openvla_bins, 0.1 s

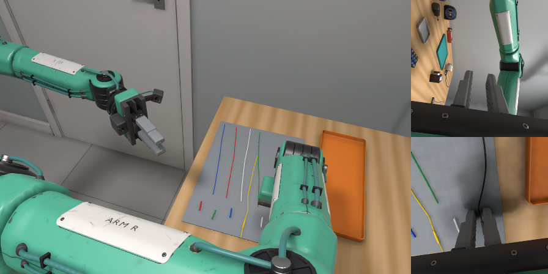R 169 190 773, -1 69 73, 96 22 -19, 12. L -94 14 664, 61 58 -54, 2 -69 -72, 20. Camera 1506, 1 -69 -73

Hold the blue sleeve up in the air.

128 128 128 128 128 128 27 128 128 128 128 128 128 47
